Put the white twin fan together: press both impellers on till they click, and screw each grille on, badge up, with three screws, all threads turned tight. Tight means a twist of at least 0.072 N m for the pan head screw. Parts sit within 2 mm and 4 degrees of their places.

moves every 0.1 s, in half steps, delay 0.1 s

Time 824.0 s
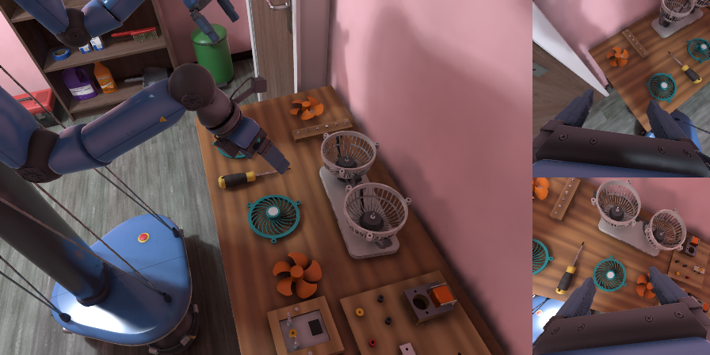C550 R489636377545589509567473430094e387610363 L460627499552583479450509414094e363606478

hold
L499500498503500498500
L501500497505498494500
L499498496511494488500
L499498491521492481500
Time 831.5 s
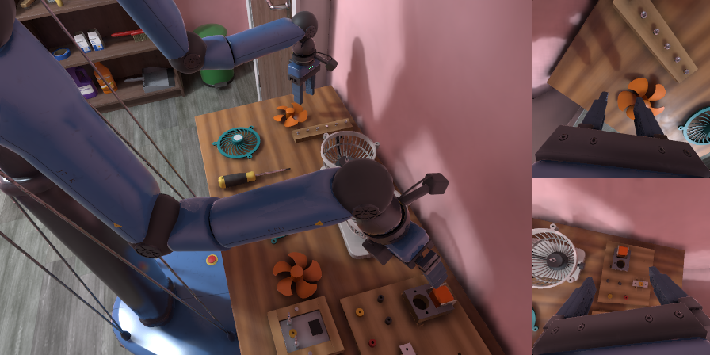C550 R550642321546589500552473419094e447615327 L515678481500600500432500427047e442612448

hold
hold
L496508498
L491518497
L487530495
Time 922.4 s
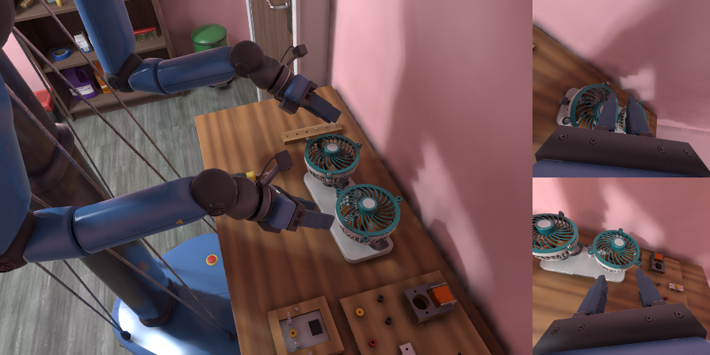C550 R515647349576562518549463421051e392610320 L528636407579558481530435430020e405617438

B500497500
B502486500
B504472500
B506460500
L505500487 B506454500
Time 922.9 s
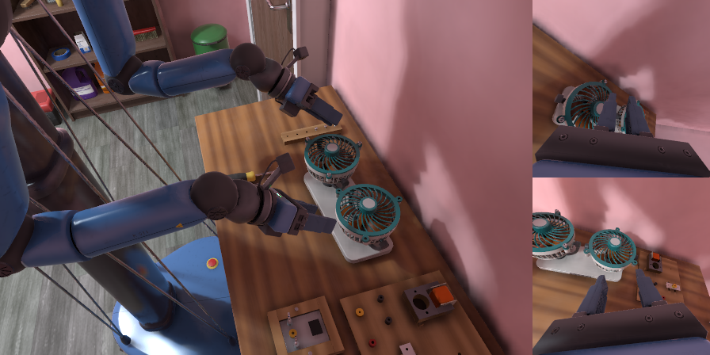C550 R516646343577562518548463421051e395610310 L529636401579558480530435430020e407617428

B506453500
B506459500
B504471500
B502487500
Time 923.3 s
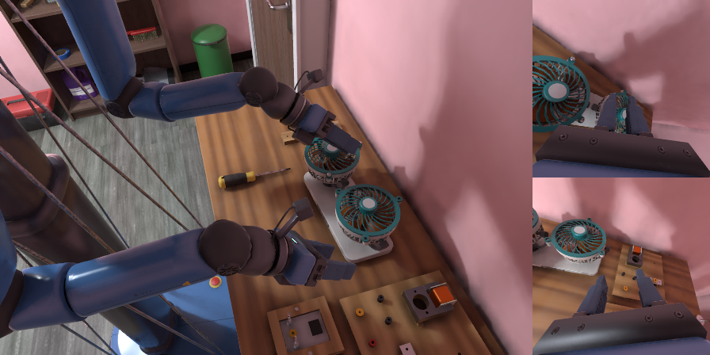C550 R522647320576562519549464420051e399610292 L535636379579558481530436429020e412617410

hold
hold
hold
hold
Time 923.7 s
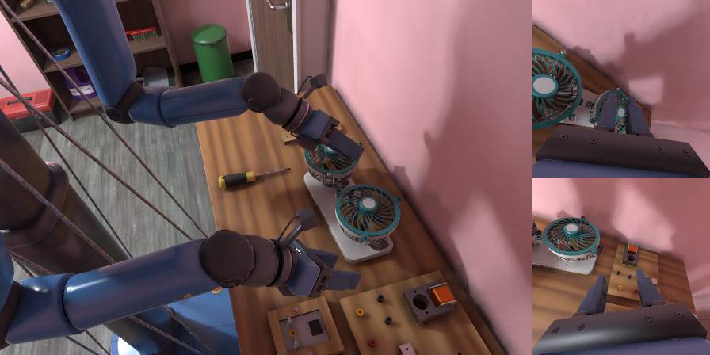C550 R522646321576562518549463421051e399610292 L535636380579558481530435430020e412617410

hold
hold
hold
hold
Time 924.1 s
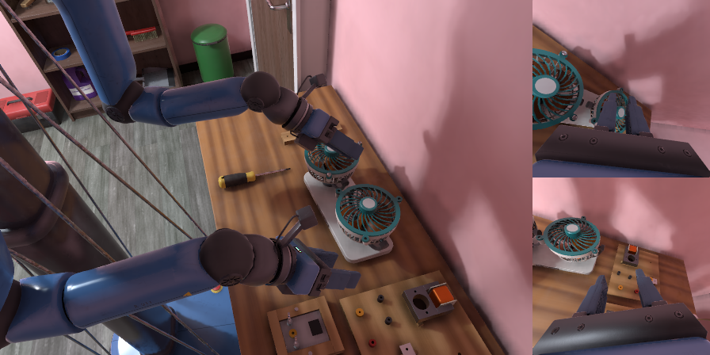C550 R522647320576562518549464421051e399610292 L535636378579558481530436430020e412617409

hold
hold
R501500497497498499500 L500500500
R501500497494496499500 L499500503497498502500
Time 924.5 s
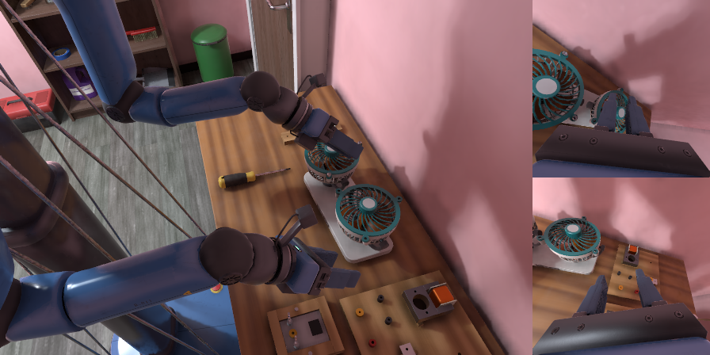C550 R522646321576562518549463421051e399610292 L535636379579558481530435430020e412617410

R502500496488490496500 L497500517491492508500
R502500496477482494500 L495502535484484516500
R504500495460470491500 L492504556474474522500
R506498491443458488500 L488506576465466531500
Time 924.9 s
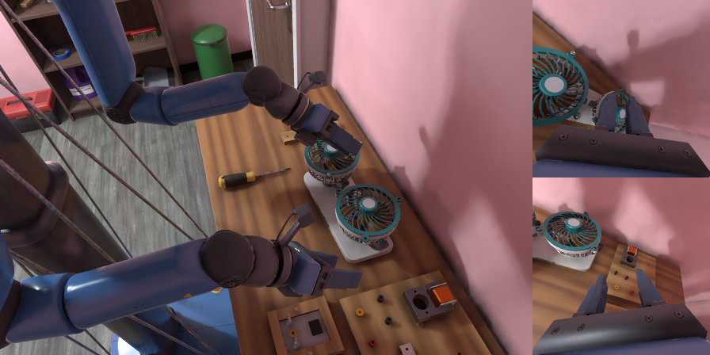C550 R523647319577562518555451433051e399610292 L534637385576563482542432439020e413617408

R507498488429446485500 L487514591459454540500
R508500487418440483500 L486522601457444544500
R510500486413436482500 L485538602458436545500
R510500486411434483500 L484552598461432546500
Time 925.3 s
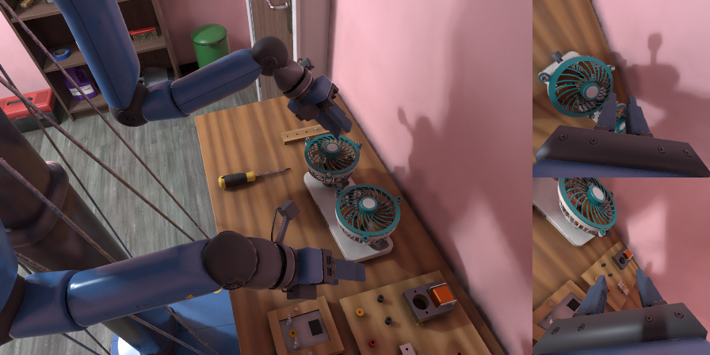C550 R524647317577562515563422496051e400610294 L531641405561578485576437483020e420617407

R510500486409434484500 L484564593465428545500
R510498486409432484500 L484576591470424545500
R509498484411432486500 L485582588476424543500
R509498484411434486500 L484582586482422541500
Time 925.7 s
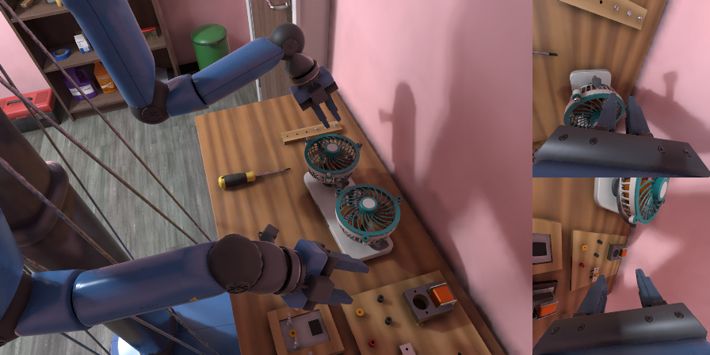C550 R526646314578562513535441573051e402611295 L528656426538592491585469544020e431617410

R510500486409434487500 L481582583486420541500
R509500484409434487500 L484578579491422537500
R509500484410434489500 L486568572497430531500
R510498486408434490500 L488558561501440526500
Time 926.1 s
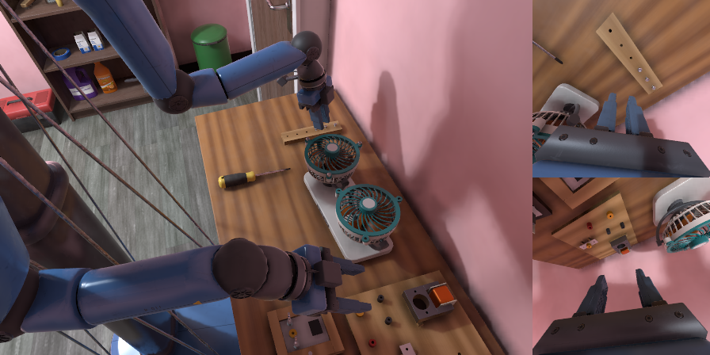C550 R528646310578561510485504599051e403612297 L524674444513599496549497587020e444614416

R510498486408434490500 L489542544504456519500
R509500484410434491500 L493526529503470512500
R508500483408434493500 L497514517502484506500
R507498486408434493500 L497506507501492502500
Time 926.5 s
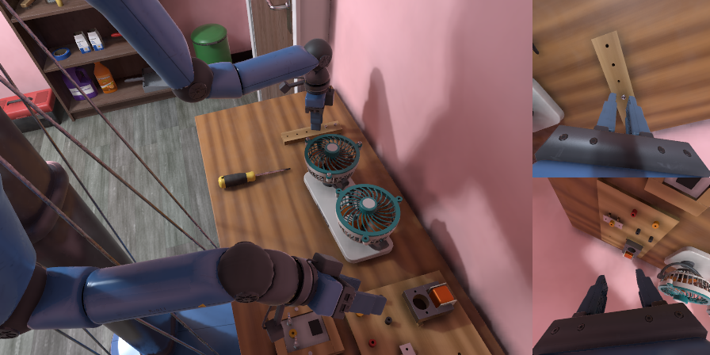C550 R531646307579561507446563555051e405612298 L522683453501600500521500598020e450612420

R507498486408434493500
R509500484409434494500 L500500500500500500500
R510500486410436496500
R508498487413438496500
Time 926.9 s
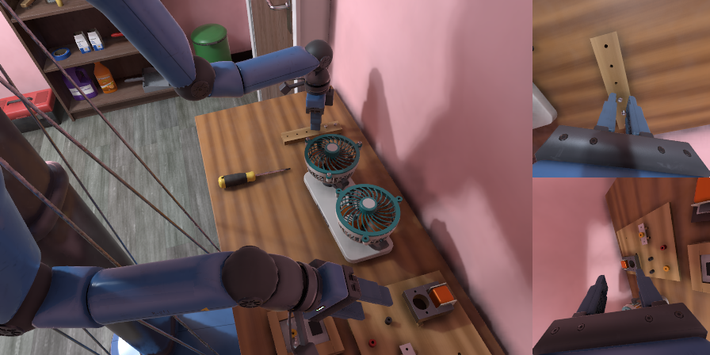C550 R533646304579561504442577472051e407613299 L522683453500600500519500598020e450612420

R508498487423444497500
R507500488435452496500
R504500492450464498500
R501500494466476499500
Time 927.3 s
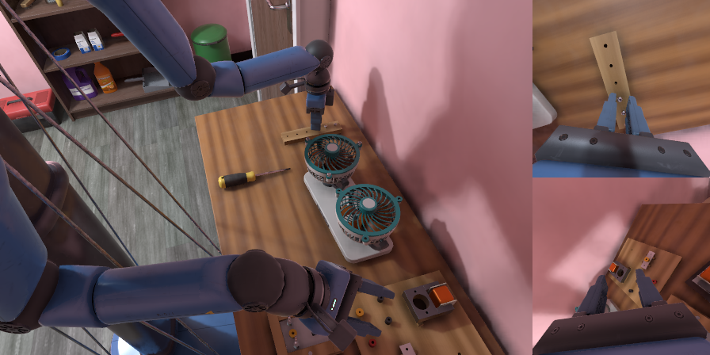C550 R534646301580560502467546418051e408613299 L522683453500600500519500598020e450612420

R501498497481488501500
R500500500493494500500
hold
R500500500
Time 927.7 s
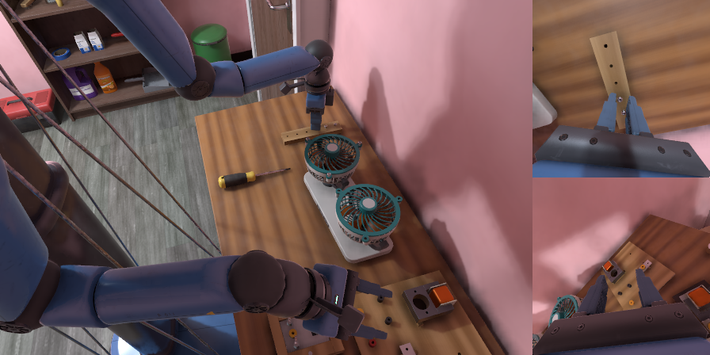C550 R534646301580561501475535410051e408613300 L522683453500600500519500598020e450612420

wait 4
R502500499 L502498499
hold
hold
R499498498
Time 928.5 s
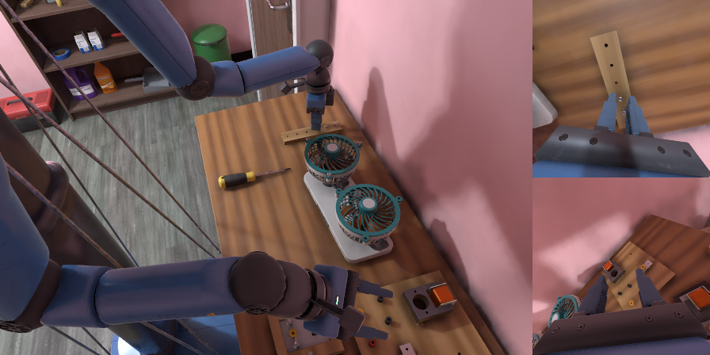C550 R535646301580561501475536410051e408613300 L522683453500600500519500598020e450612420

hold
L502500499
R500500500 L501506497
L501510497
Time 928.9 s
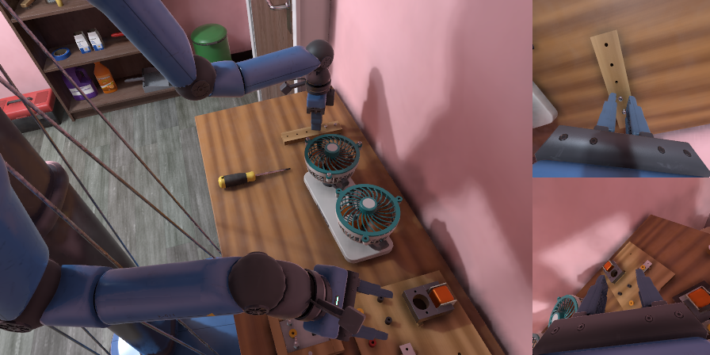C550 R535646301580560501475536410051e408613300 L522684453500600500519500598020e450612420

L499512498
L499510498
L500506500
L500502500501500502500
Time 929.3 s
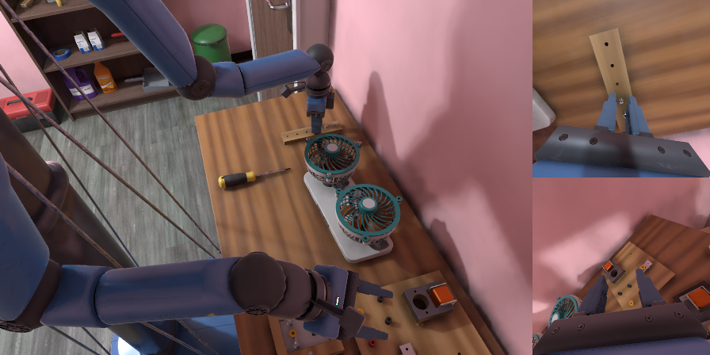C550 R535646301580561501475536410051e408613300 L522686453500600500519500598020e451612420

hold
hold
L499500498500500500480
hold
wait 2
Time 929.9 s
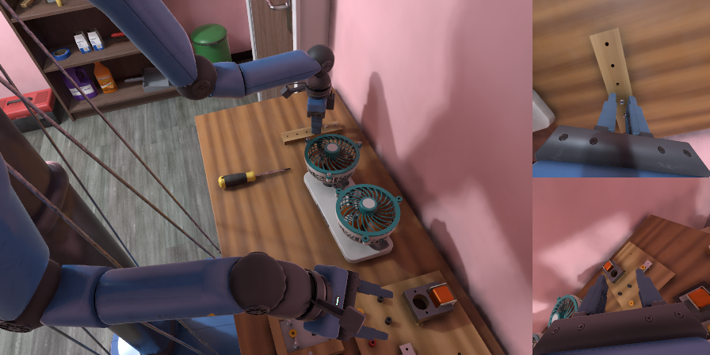C550 R535646301580560501475536410051e408613300 L522686452500600500519500598020e451612420

hold
hold
hold
hold
L498492501
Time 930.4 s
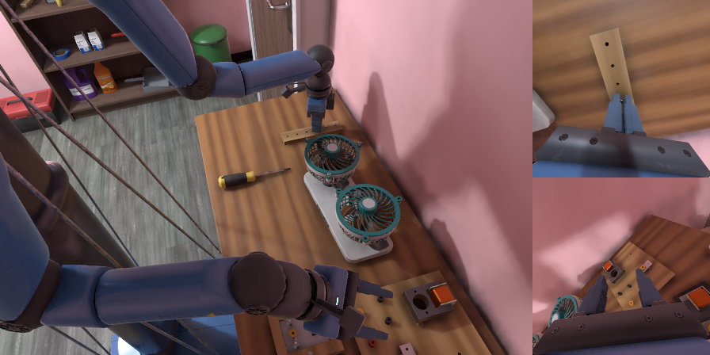C550 R535646301580560501475536410051e408613300 L522686452500600500519500598008e451612420

L500484500
L502486499
L502492496500498500500
L503486491500492500500
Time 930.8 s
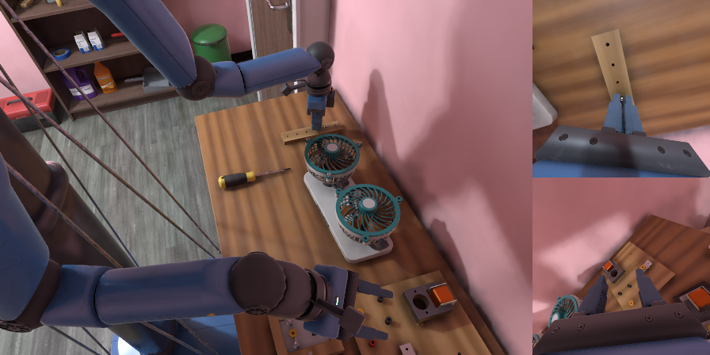C550 R535646301580560501475536410051e408613300 L522683452500600500519500598008e451612420

L508476483500484500500
L513460469500474500500
L517446457500464500500
L520432448500456500500
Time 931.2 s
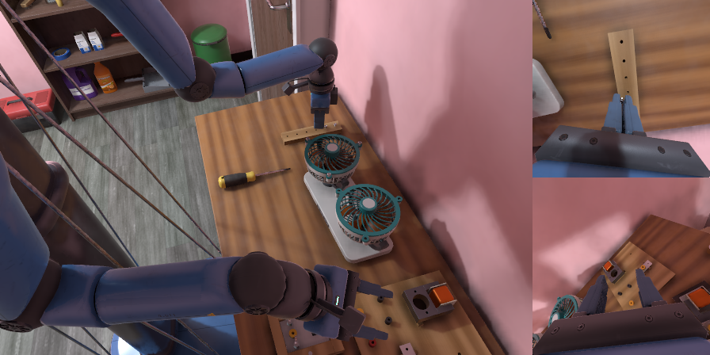C550 R535646301580560501475536410051e408613300 L524677447500600501503499600008e450612417

L524424440498450501500
L528424435498446501500
L530428431500442500500
L532440425500438500500
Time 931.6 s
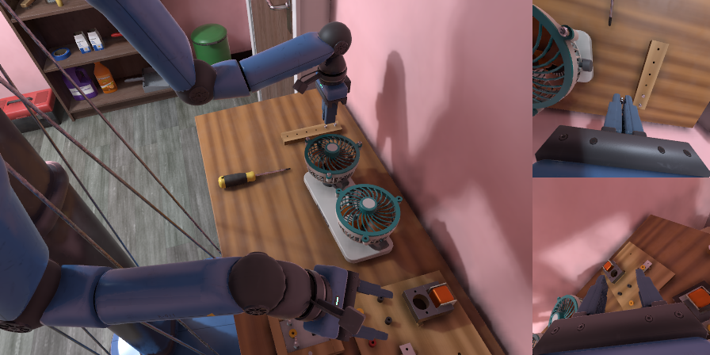C550 R535646301580560501475536410051e408613300 L530660433500600501465499594008e454611414

L533452420498432501500
L535466413497426499500
L538482406499420498500
L540492403500418500500
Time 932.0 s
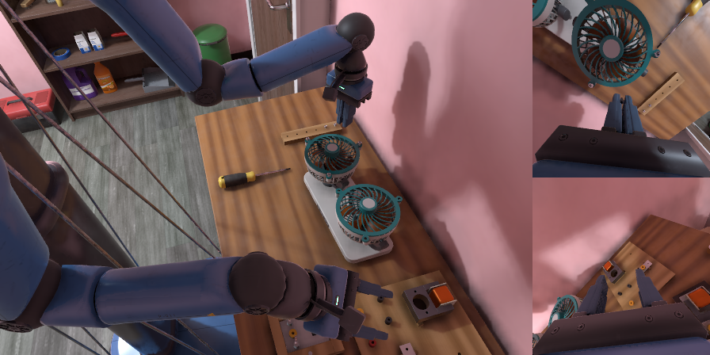C550 R535646301580560501475536410051e408613300 L538651415500600500422500562008e461609409

L542496401500416500500
L541500400500414500500
L541500400499414498500
L540500403499414498500
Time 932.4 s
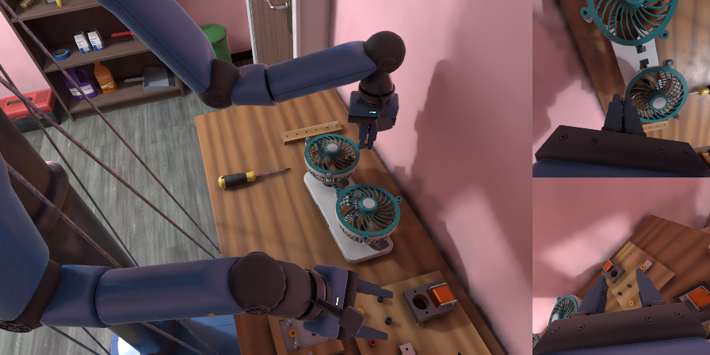C550 R535646301580561501474536410051e408613300 L547650393499600501400499503008e470604400

L539500404499416498500
L534498414499426498500
L529498429500438500500
L523498448500454500500
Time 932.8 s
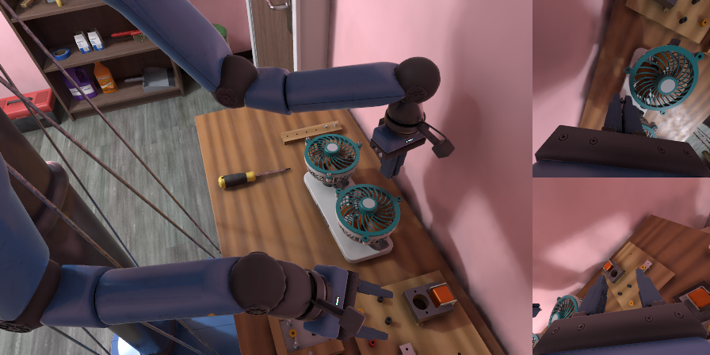C550 R535646301580561501474536410051e408613300 L555650373499600500416500446008e479596392

L514498464499470498500
L506500481499482498500
L503500493
L502498499500498500500
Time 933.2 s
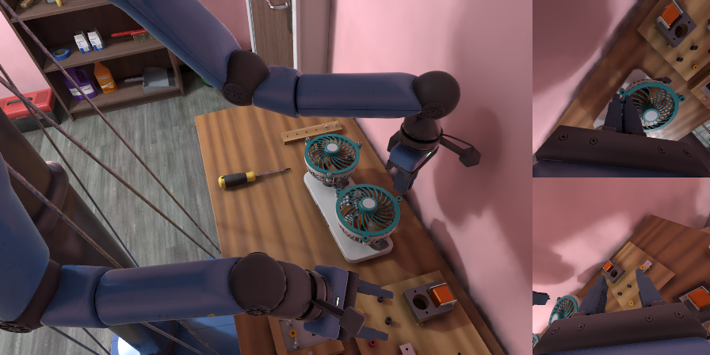C550 R535646301580561501475536410051e408613300 L558650366500600500429500430008e482593389

hold
hold
hold
hold
L499506498
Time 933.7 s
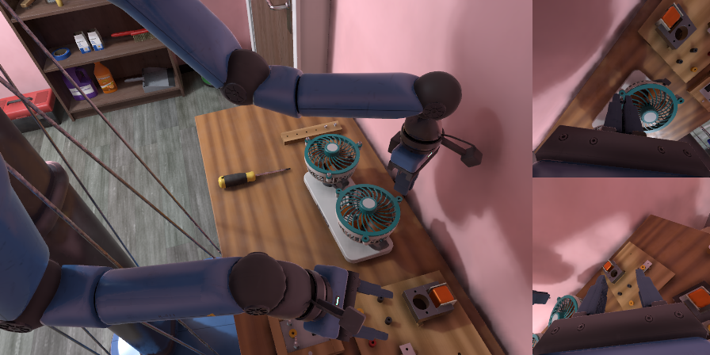C550 R535646301580561501475536410051e408613300 L558650366500600500429500430008e482593389

L499514498
L499520498
L497524499
L497524499
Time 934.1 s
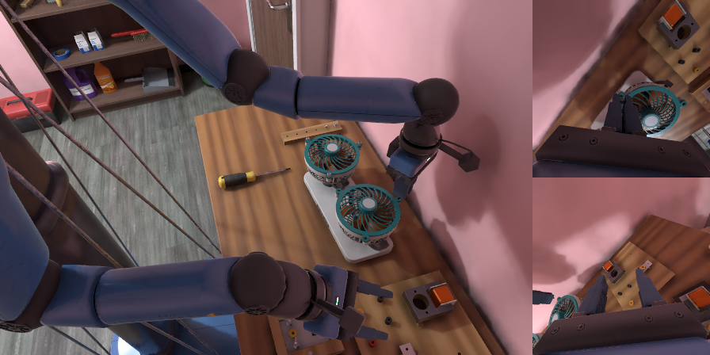C550 R535646301580560501475536410051e408613300 L558655365500600500429500430008e482593389

L500518500
L500514500
L500508500
L500508500
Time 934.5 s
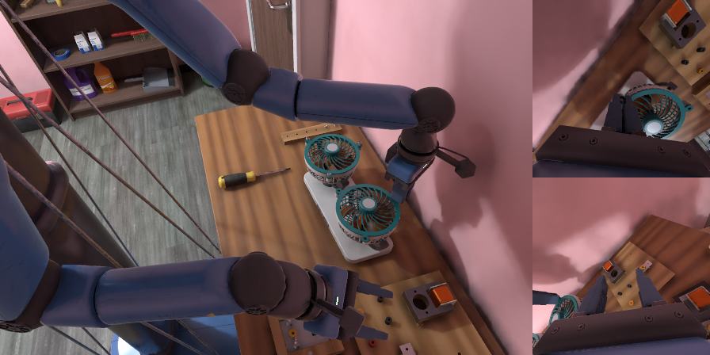C550 R535646301580560501475536410051e408613300 L558657365500600500429500430008e482593389

hold
hold
L500502500
L500498500
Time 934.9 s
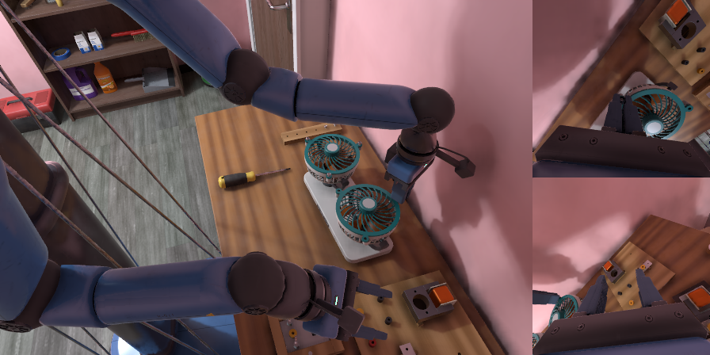C550 R535646301580560501475536410051e408613300 L558657365500600500429500430008e482593389

L500496500
hold
L498500501
L498504501
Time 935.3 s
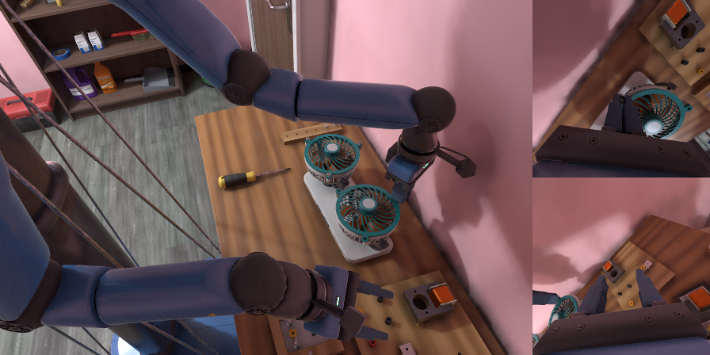C550 R535646301580561501475536410051e408613300 L558657365500600500429500430008e482593389

L501506502
L501506502
L500508500
hold
hold
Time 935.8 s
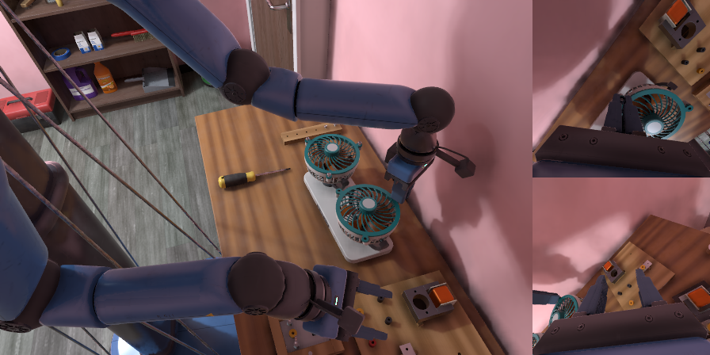C550 R534646301580560501475536410051e408613300 L558657365500600500429500430008e482593389

L500502500
L500498500
L498496501
hold
L498500501
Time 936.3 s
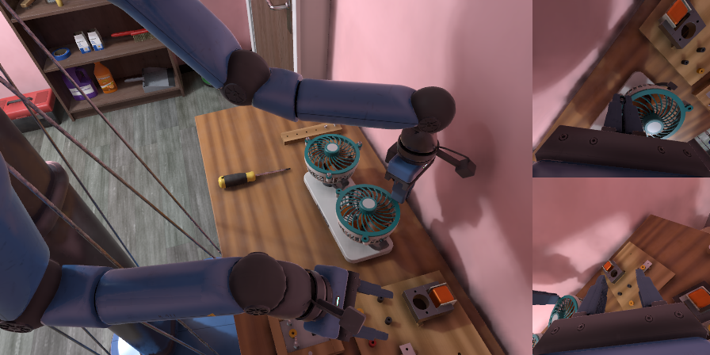C550 R535646301580561501475536410051e408613300 L558657365500600500429500430008e482593389

L500504500
L500506500
L500506500
L500508500
